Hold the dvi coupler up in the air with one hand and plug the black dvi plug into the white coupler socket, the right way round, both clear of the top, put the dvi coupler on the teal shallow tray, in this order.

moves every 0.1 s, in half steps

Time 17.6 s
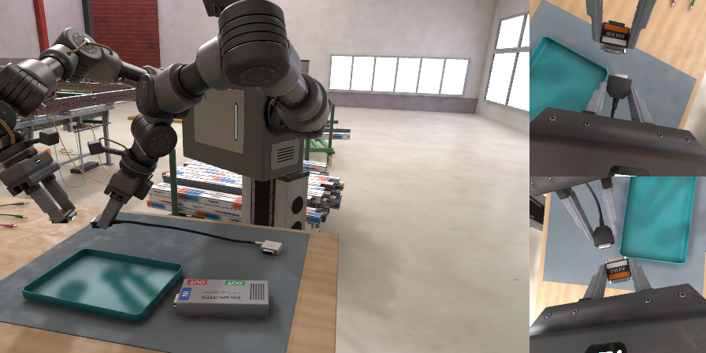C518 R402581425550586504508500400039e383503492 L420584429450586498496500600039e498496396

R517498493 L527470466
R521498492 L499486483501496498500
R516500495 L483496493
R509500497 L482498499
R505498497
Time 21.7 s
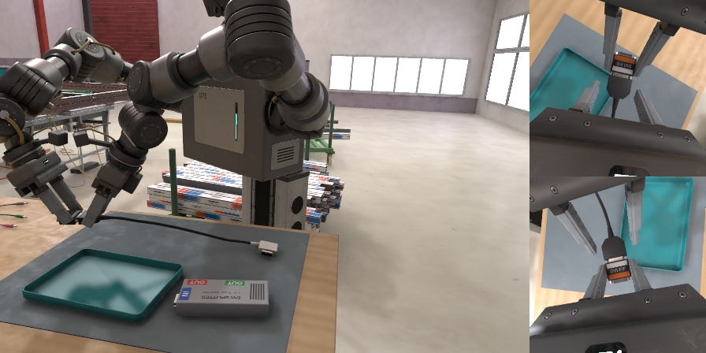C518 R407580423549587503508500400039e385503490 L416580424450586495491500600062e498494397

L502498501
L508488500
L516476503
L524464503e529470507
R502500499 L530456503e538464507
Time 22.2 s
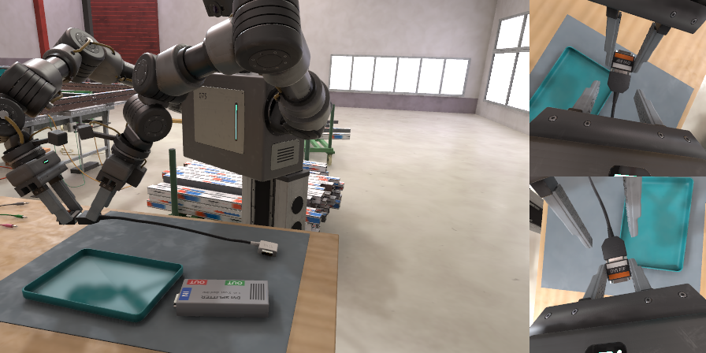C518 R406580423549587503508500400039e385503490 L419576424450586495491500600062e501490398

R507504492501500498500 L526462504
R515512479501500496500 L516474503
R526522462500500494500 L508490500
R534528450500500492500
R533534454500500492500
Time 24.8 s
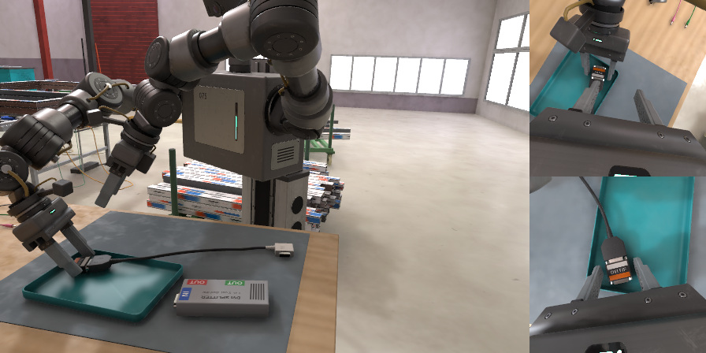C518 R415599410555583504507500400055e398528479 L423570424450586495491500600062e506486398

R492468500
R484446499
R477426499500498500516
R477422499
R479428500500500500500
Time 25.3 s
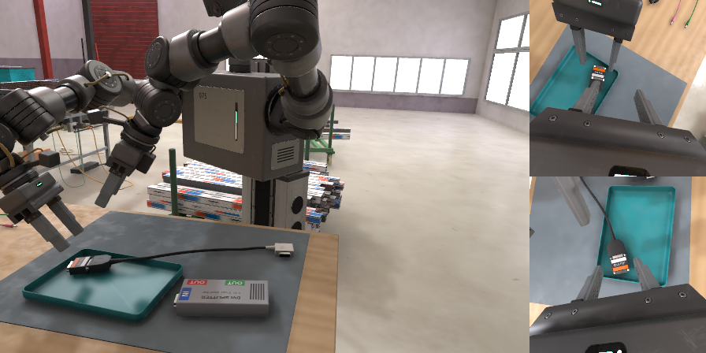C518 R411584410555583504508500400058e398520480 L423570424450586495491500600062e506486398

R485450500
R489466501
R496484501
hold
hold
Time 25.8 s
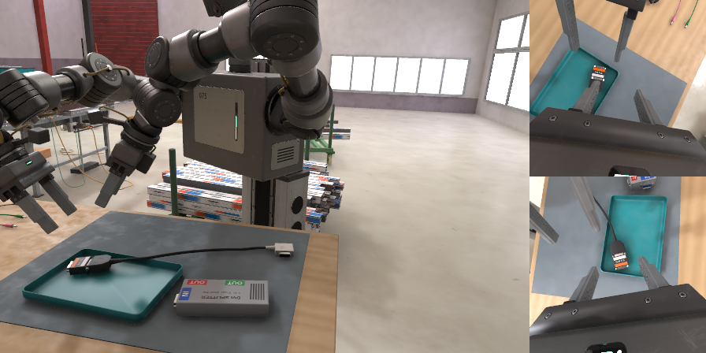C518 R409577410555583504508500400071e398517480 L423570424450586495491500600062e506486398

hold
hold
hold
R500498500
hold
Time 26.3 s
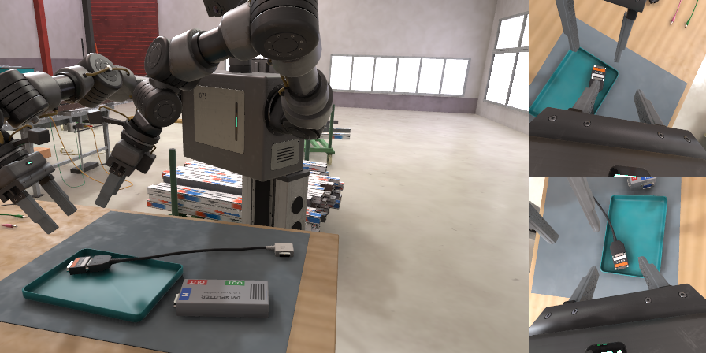C518 R409577410555583504508500400071e398517480 L423570424450586495491500600062e506486398

hold
hold
hold
hold
hold
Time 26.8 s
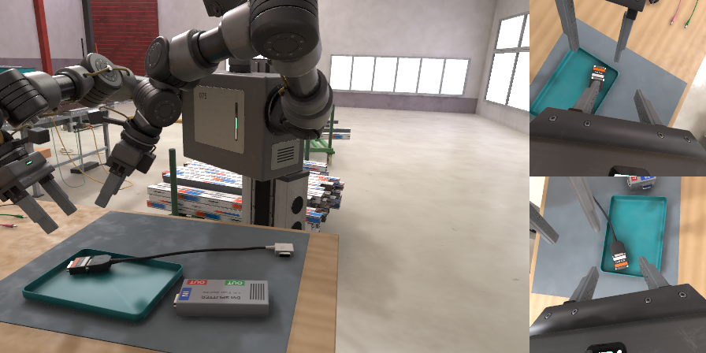C518 R409576410555583504508500400071e398517480 L423570424450586495491500600062e506486398

done
